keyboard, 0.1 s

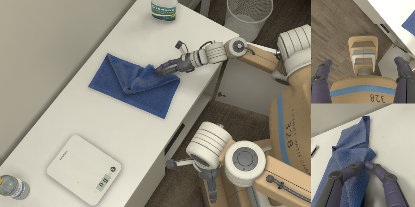R -23 1241 626, -86 51 -2, 28 50 82, 1, tips 0 -7 147, 0 10 148. L 96 885 176, 7 100 1, -20 0 98, 126, tips 0 75 146, 0 -74 147. Camera 1996, -3 93 37, 100 3 0

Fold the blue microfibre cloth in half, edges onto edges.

R> x1
